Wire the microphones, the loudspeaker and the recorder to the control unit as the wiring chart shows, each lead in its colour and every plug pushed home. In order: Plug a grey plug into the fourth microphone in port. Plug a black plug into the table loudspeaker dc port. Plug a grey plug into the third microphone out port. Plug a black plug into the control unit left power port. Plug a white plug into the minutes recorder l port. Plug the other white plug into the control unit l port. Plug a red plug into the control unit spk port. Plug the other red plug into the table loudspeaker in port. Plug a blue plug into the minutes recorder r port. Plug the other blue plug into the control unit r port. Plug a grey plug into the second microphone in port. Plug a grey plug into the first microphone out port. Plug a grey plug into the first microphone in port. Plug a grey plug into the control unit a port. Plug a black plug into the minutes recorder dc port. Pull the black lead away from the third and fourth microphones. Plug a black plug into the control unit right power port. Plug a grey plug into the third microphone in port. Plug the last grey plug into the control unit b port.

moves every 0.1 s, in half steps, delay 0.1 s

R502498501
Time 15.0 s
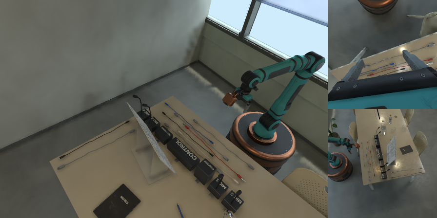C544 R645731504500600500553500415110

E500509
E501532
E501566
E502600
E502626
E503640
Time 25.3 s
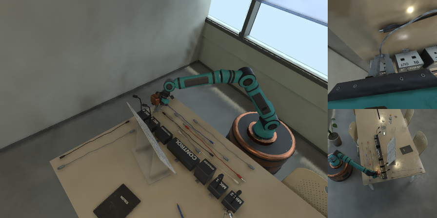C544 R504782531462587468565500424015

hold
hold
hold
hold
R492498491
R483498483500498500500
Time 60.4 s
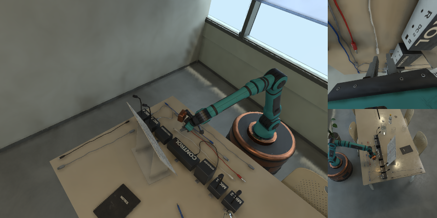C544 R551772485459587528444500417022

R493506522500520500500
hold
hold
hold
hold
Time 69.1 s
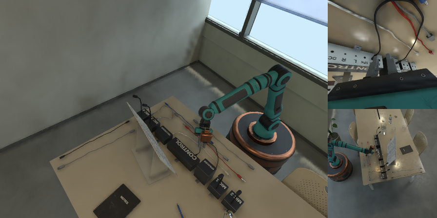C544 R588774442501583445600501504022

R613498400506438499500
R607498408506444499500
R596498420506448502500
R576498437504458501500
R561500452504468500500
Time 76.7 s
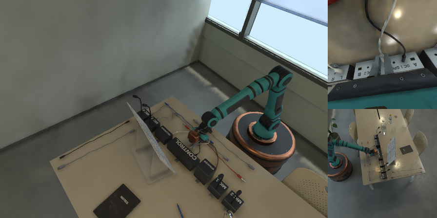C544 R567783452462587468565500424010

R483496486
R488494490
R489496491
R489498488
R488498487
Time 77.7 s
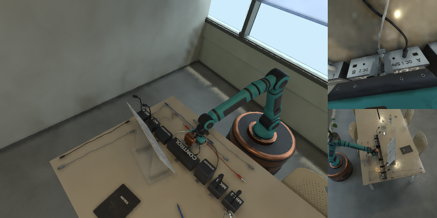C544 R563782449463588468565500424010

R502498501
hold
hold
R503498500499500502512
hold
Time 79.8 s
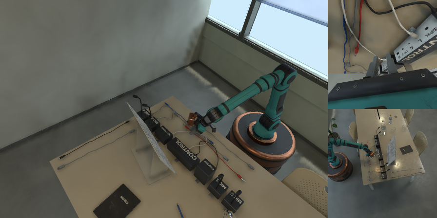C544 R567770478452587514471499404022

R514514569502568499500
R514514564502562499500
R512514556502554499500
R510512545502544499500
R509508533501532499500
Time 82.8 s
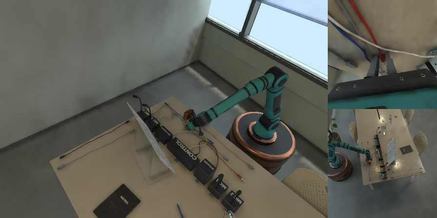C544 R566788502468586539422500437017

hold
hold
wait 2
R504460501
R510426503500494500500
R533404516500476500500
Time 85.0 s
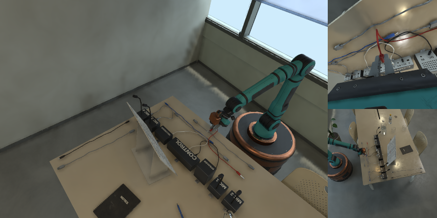C544 R602767474457587475552501415012

R406536400498476499500
R402538406498482499500
R411542419498486499500
R423546432499490502500
R443544450
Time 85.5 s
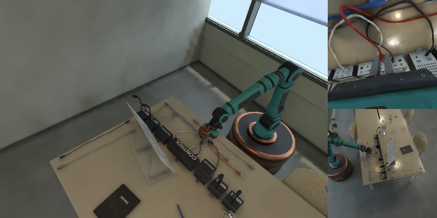C544 R581777454462587468565500424012

R462538465
R480522480
hold
hold
R502498501
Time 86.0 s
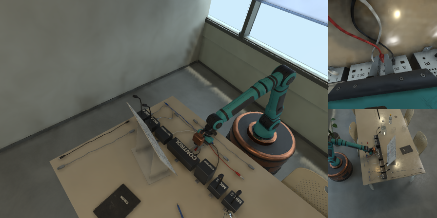C544 R576782449462586468565500424012

hold
hold
hold
R495498496
R491498492
R488500490
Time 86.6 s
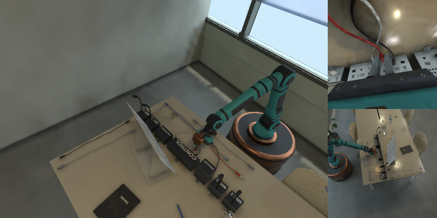C544 R575782449462587468565500424012

R488498490
R488496490
R489494488
R489496488
R486498488
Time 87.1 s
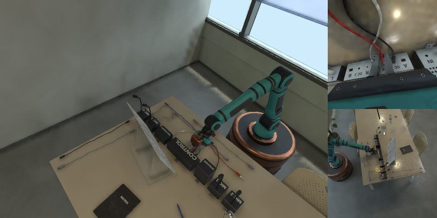C544 R572782446462587468565500424012

R486498488
R485498487
R485498487
R485498487
R482498484
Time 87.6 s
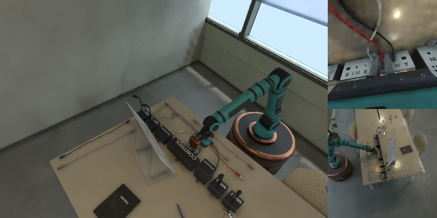C544 R569782444462587468565500424012

R483498486
R488498490
R494498495
R497498497
R502498501
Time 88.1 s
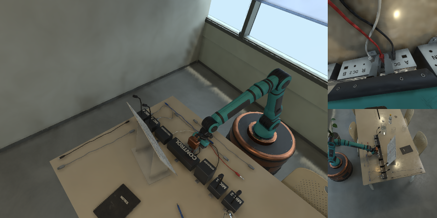C544 R568783443463587468565500424012

hold
hold
R502498501500500500510
hold
hold
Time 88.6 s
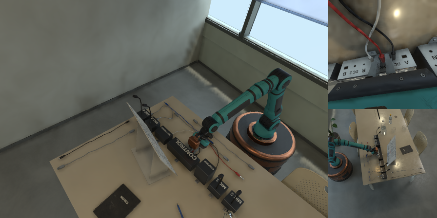C544 R568783443462587468565500424022

R502496501
R503490500499498502500
R511462496499494502500
R523432491499484502500
R550426480496466502500
R572442469493448505500
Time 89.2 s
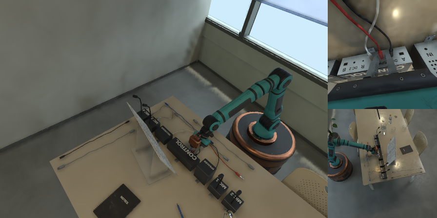C544 R571775441463586465570500428022

R588462462493436504500
R594472461493432503500
R594480461490432504500
R595488462490432503500
R595494463490432502500
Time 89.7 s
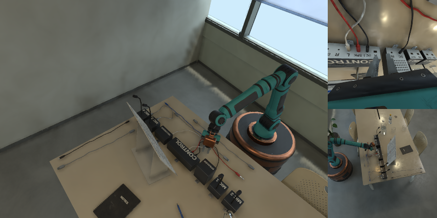C544 R590768433483583447595501470022

R595496462491430498500
R595502460492430497500
R595504461490430496500
R595510464490432497500
R592514467491434496500
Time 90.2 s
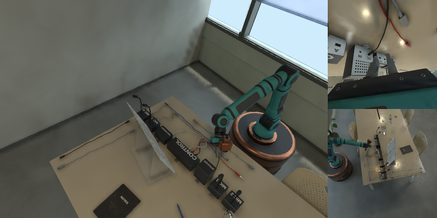C544 R614768423518578440596501529022

R587520468493438496500
R577520472494444493500
R560518478497454494500
R546514485496466495500
R526508492497480498500
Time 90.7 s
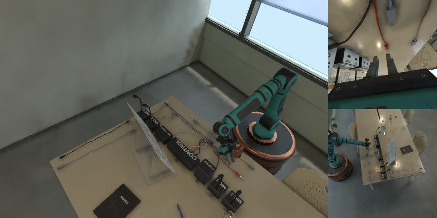C544 R629772418541575449578500563022

hold
hold
hold
hold
R516518485501502499505
R533540470500506500500
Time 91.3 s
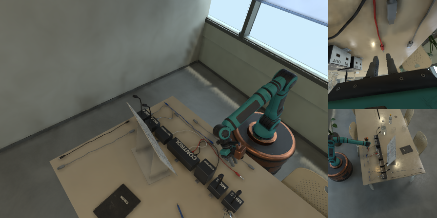C544 R631773417545574450574500568022

R542556460500508500500
R539554462
R525548474500504500500
R515540486
R504522498
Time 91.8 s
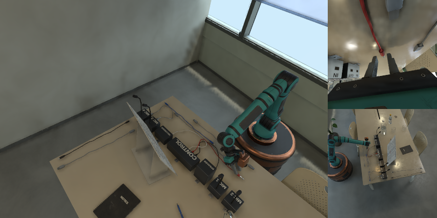C544 R639787409543574449577500564027

R502508501
hold
hold
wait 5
R502498504
hold
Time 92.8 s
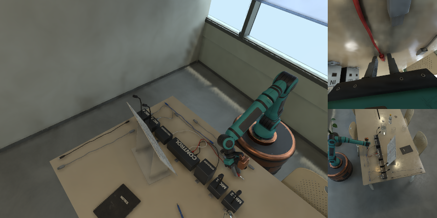C544 R639788409543574449577500564027

hold
hold
R500496500500500500473
hold
hold
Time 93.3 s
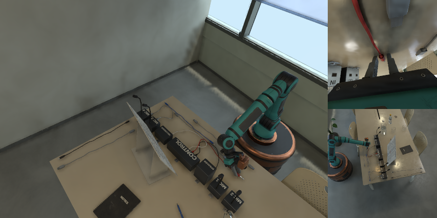C544 R639788409543574449577500564013

hold
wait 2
R502462504500502500500
R501428511500508500500
R499410536502524501500
R496420562503544503500
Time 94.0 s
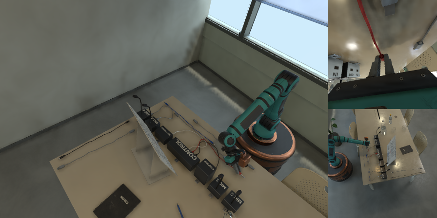C544 R639778411540575447580500560012

R494440581503558502500
R495456587502564504500
R488470581503564504500
R481476574502564501500
R471482563502564501500
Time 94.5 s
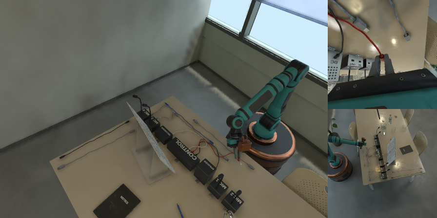C544 R637768429510576436599500515012

R461488555502566500500
R452494544502566502500
R446500537502566502500
R445502533500566502500
R444502532501566502500
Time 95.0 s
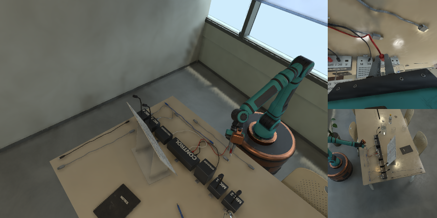C544 R626768439477577440593499464012

R441504520501562502500
R438510507501558502500
R429520472498550504500
R421532435497538505500
R421542415497524506500
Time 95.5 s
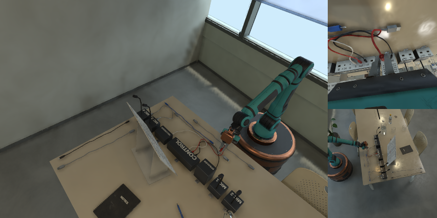C544 R610771438453576454569499428012

R431550419499514504500
R447548439
R460542457
R475528476499500502500
hold
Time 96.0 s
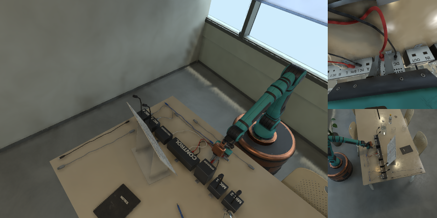C544 R598782424449575457565500424012

R498500499
hold
hold
hold
R497498497
R491498492
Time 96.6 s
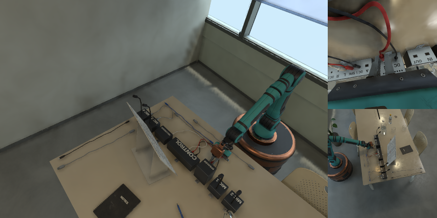C544 R597782424449574457565500424012

R489498488
R486496488
R488494490
R488496490
R488498490
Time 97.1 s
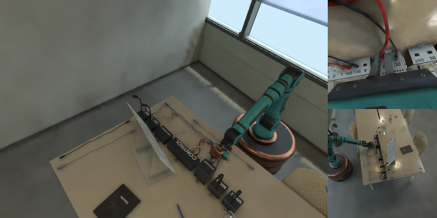C544 R594782421449574457565500424012

R488498490
R488498490
R485498487
R485498487
R485498487
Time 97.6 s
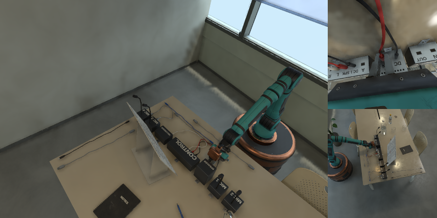C544 R592782419449575457565500424012

R482498484499498502500
R480498483
hold
hold
R497498497
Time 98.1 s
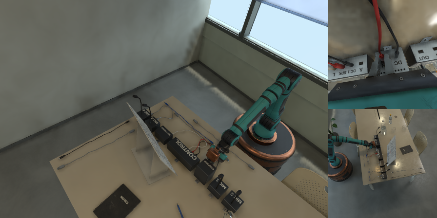C544 R590782417450575457565500424012

R502496501
hold
hold
R502496501
R502496501499500502510
hold
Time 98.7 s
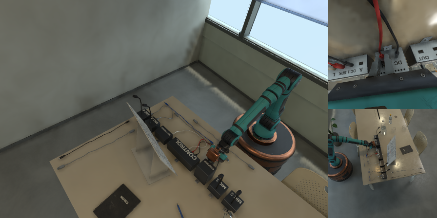C544 R590782417449575457565500424016

hold
hold
R500490503
R498462511500504500500
R491434526501508498500
R475424566501520498500
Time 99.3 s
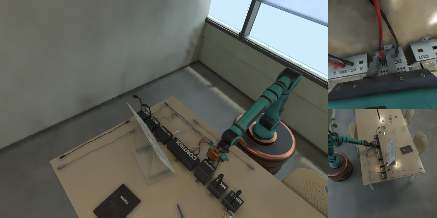C544 R589779418449574457564500423022

R458436600503532497500
R446460628502542494500
R443474636503544495500
R442486640503546495500
R443492639503546495500
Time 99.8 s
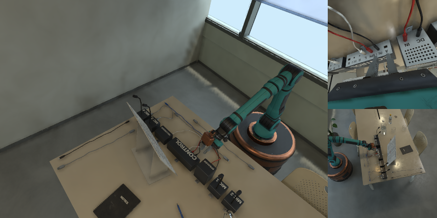C544 R578767446441577475538499408022

R444498639502546494500
R445500640504546495500
R443500640503546495500
R444498640503546494500
R445498639501544494500
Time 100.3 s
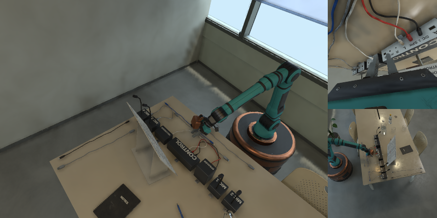C544 R565767477440580497503499400022

R445498638500544496500
R447500638502544496500
R446498638502546496500
R447498637501546494500
R446500637499546494500
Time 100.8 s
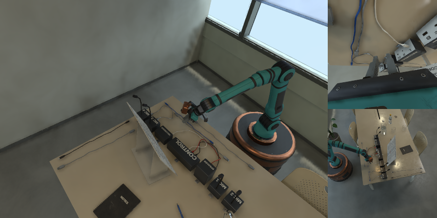C544 R553767506446583515472499404022

R448502637498544494500
R448504636498544496500
R448508635500544496500
R450514629500542496500
R455520615499538496500
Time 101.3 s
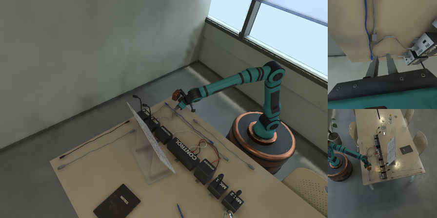C544 R541769537458585531441499419022

R463522598498532497500
R471520576499526499500
R480514556499520499500
R491508530
hold
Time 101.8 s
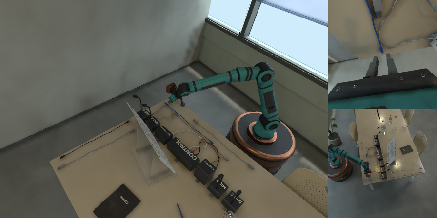C544 R533774556467587537424500434022

hold
hold
hold
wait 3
R503496497
hold
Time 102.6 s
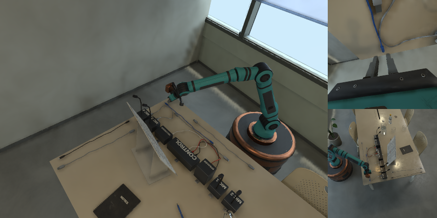C544 R533774557468587538424500435022

hold
hold
R483512523
R464528542500502500500
R457550550
R466558537
